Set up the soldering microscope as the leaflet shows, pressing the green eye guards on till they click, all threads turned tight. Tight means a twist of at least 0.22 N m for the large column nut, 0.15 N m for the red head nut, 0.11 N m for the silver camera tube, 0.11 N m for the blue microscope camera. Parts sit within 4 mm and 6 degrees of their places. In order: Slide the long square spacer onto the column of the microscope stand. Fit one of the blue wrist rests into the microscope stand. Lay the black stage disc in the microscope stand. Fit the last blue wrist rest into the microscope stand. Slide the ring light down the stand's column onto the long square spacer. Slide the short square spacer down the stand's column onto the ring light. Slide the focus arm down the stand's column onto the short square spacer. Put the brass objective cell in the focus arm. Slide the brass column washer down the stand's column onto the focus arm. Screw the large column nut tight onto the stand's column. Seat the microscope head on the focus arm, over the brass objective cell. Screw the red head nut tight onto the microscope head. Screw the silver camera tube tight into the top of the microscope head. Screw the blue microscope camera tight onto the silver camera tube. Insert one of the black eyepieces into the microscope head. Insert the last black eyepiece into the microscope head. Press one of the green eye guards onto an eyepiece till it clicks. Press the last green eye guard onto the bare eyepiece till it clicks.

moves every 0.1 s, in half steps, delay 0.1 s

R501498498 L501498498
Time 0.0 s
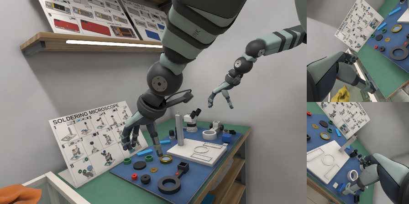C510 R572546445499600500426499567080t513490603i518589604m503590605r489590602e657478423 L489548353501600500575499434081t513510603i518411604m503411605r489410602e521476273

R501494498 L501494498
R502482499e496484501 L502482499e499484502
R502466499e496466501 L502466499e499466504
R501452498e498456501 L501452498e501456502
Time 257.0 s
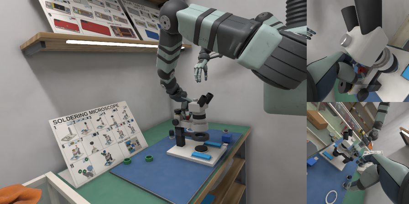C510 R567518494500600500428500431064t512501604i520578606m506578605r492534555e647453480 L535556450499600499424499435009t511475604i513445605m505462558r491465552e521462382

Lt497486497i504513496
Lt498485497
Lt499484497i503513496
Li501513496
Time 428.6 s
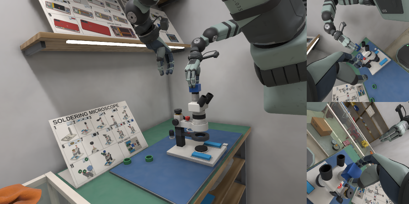C510 R544519442499600500426499433037t512514604i520563606m506564605r492534550e629452478 L511501398501600500442501419030t512482605i520440605m505439605r491466555e526448315

R504500499500608500500
R504500499500608500500r500501498
R503500497500608500500
R504500499500606500500e447442408
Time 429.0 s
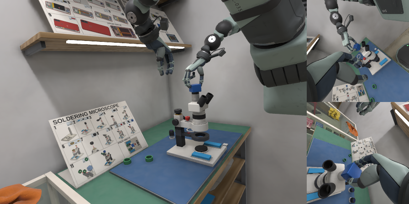C510 R544519442499600499401499516037t512514604i520564606m506564605r492535548e628443468 L511501398501600500442501419030t512482605i520440605m505439605r491466555e526448315

R504500499500608500500
R502500499500608500500r500501499
R501500498500608500500
R502498499500608500500e420500397
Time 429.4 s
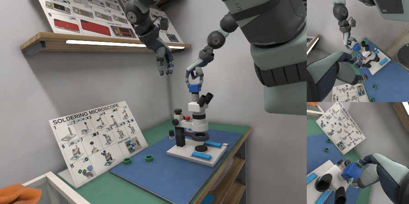C510 R544519442499600500443500582037t512514604i520563606m506564605r492536547e614434445 L511501398501600500442501419030t512482605i520440605m505439605r491466555e526448315

R502500499500608500500
R504500499500592500500
R503500497500564500500
R503500497498536501500
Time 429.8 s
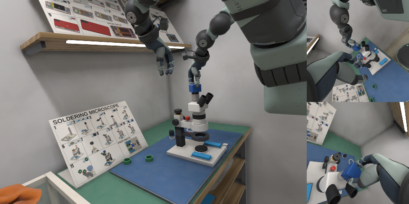C510 R544519441499600500497500600037t512514604i520563606m506564606r492536547e601438430 L510501398501600500442501419030t512482605i520440605m505439605r491466555e526448315

Re492504484
hold
Rt504518496m499491497r500501500
R501498498500500500500
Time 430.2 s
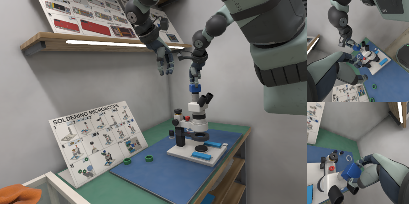C510 R544519441499600500500500600037t513514604i520563606m505564605r492536547e600438428 L511501398501600500442501419030t512482605i520440605m505439605r491466555e526448315

Rt501509499i500495499m500495499
R502498499500496500500t499500500i500499500m501500500r500499500
Rt499499500i500501500
R502500499500496500500t499499500m500501500
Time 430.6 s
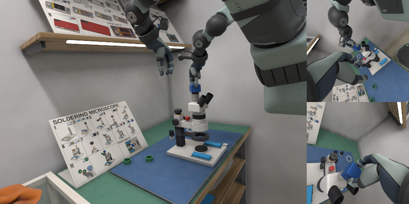C510 R544519441499600500499500600040t512512605i520565606m506565606r492536547e600438428 L511501398501600500442501419030t512482605i520440605m505439605r491466555e526448315

R502500499500494500500t500499500
Rt500499500i500501500m500501500
R504500499498492501500t500496500i500505500m500505500
R504500501500484500500t500493500i500509500m500508500r500499504
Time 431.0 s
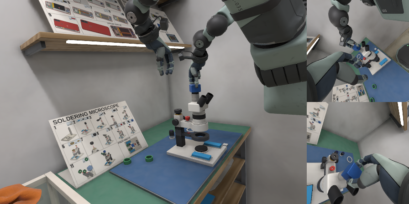C510 R544519441499600500493500600046t512510605i520569606m506569606r492535547e601437429 L510501398501600500442501419030t512482605i520440605m505439605r491466555e526448315

R504498501500468500500t500491500i500511499m500509500r500500505
R504498501500450500500i500506500r500500506
R504498501500430500500i500502500r500499505
R504498501500410500500
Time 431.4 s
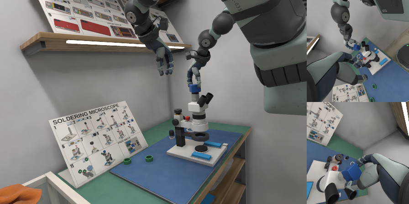C510 R544519441499600500452500588061t512502605i520576606m506576606r492534554e608434436 L510501398501600500442501419030t512482605i520440605m505439605r491466555e526448315

R504500501500398500500r500499502
R504500501500394500500e569516614
R504500501500392500500
R502500501502392499500
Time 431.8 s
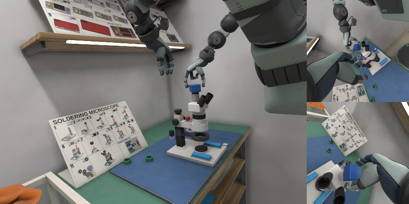C510 R544519441499600499407499537061t512502605i520576606m506576606r492534555e624437458 L511501398501600500442501419030t512482605i520440605m505439605r491466555e526448315

R502500501502392499500
R504498499502392499500
R504498499502392499500
R502498499502392499500
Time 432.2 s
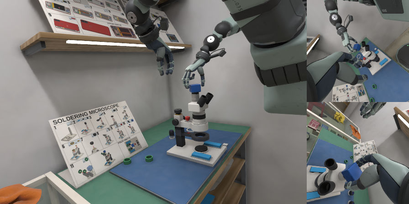C510 R544519442499600500413499450061t512502605i520576606m506576606r492534555e631448475 L511501398501600500442501419030t512482605i520440605m505439605r491466555e526448315

R502498499500392500500
R502500499500392500500
R502500499502394499500
R501500498502400499500
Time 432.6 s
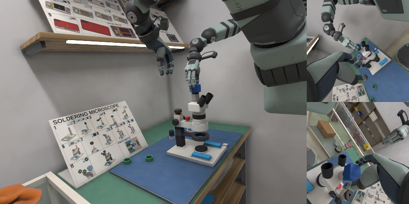C510 R544519443499600500474500403061t512502605i520576606m506576606r492534555e621451476 L511501399501600500442501419030t512482605i520440605m505439605r491466555e526448315

R503498497500426500500
R503498497500464500500
hold
hold
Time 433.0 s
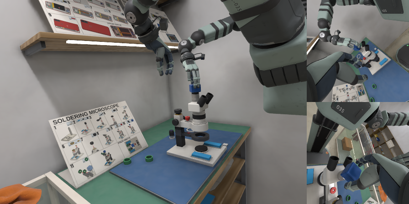C510 R544519442499600500499500400061t512502605i520576606m506576606r492534555e613451471 L510501398501600500442501419030t512482605i520440605m505439605r491466555e526448315

hold
R504500501500500500500
Rt501501500m500499500
Rt501504500i500497500m500495500
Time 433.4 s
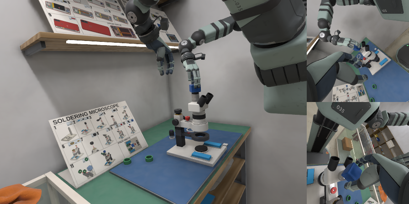C510 R544519442499600500499500400061t512503605i520576606m506576606r492534555e613451471 L510501398501600500442501419030t512482605i520440605m505439605r491466555e526448315

hold
Rt500504500i500497500m500495500
Rt500504500i500497500m500495500
Rt500504500i500497500m500495500
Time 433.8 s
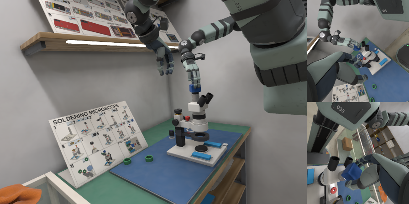C510 R544519442499600500499500400052t513507605i520573606m506570606r492534555e613451471 L511501398501600500442501419030t512482605i520440605m505439605r491466555e526448315

R502498499t500504500i500497500m500494500
Rt500504500i500496500m500494500
Rt500504500m500499500
Rt500504500i500496500
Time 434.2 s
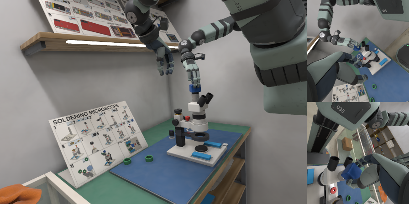C510 R544519442499600500499500400043t513511605i520568606m506565606r492534555e613451471 L511501398501600500442501419030t512482605i520440605m505439605r491466555e526448315

Rt500504500i500495500
Rt500501500i500495500
Rt500499500i500497500
Rt500506499i500497499m499495498
Rt501513498i500494499m499492498r500500498
Rt501518496i499492498m499491497
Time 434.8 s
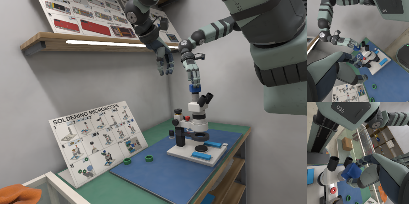C510 R544519442499600500499500400038t513514604i520564605m505565605r492534555e613451471 L511501398501600500442501419030t512482605i520440605m505439605r491466555e526448315

R502498501500504500500r500500497
R504498501500524500500t501517497i499491499m500490498
R504498499499548502500r500500498e537512530
R504500499499574502500r500500498
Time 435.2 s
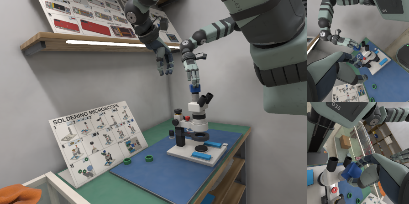C510 R544519442498600500481500402037t513514604i520564605m505564605r492534552e617451474 L510501398501600500442501419030t512482605i520440605m505439605r491466555e526448315

R504500501500596500500
R504500501500606500500m500491498r500500498
R504500499498608501500
R504500499498608501500e527478485
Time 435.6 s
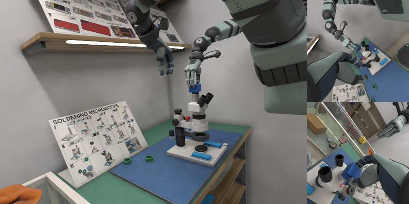C510 R544519442499600500419499441037t512515604i520564606m506565606r492534549e630450477 L511501398501600500442501419030t512482605i520440605m505439605r491466555e526448315

R502500499500606500500r500501498
R502500499500608500500
R503500497500608500500
R503500497500608500500
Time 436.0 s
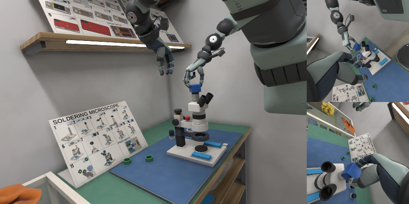C510 R544519442499600500403499526037t512515604i520564606m506565606r492535547e627440465 L511501398501600500442501419030t512482605i520440605m505439605r491466555e526448315

R502500499500608500500i499491498r500501499e430460388
R502500499498608501500
R502500499499608502500
R502498499501608502500
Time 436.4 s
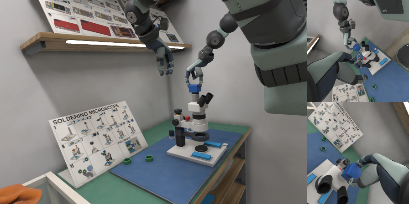C510 R544519441499600500451499587037t512514604i520564605m506564606r492536547e612434441 L511501398501600500442501419030t512482605i520440605m505439605r491466555e526448315

R502498499501604502500
R502500499499578502500
R504498499498548501500t503518496r500501500
R504498499498522501500
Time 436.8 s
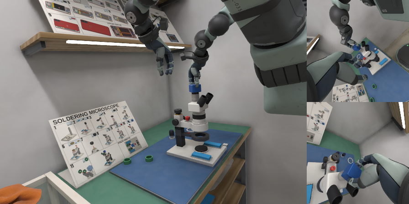C510 R544519441499600500498500600037t512515604i520564605m506565606r492536547e601438428 L510501398501600500442501419030t512482605i520440605m505439605r491466555e526448315

hold
hold
hold
R502498499500498500500t502513498i500493499m499493498
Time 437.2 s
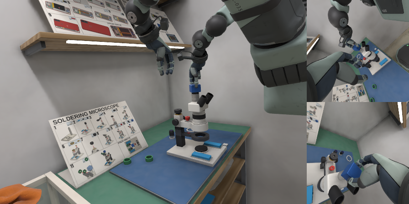C510 R544519441499600500500500600037t513515604i520564605m506565606r492536547e600438428 L511501398501600500442501419030t512482605i520440605m505439605r491466555e526448315

R502498499500496500500t501504500i500498500m500497500
R502498499500496500500t500499500i500501500m501500500
R502498499500496500500m500501500
R502500501500496500500m500501500
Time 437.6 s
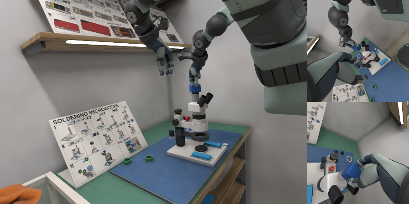C510 R544519441499600500497500600040t513513605i520566605m506566606r492536547e600438428 L511501398501600500442501419030t512482605i520440605m505439605r491466555e526448315

R502500501500494500500t500499500i500501500m500501500
R504500501500488500500t500497500i500503500m500503500
R504498499500478500500t500493500i500507500m500506500r500499502
R504498501500460500500t500491500i500509500m500508500r500498505
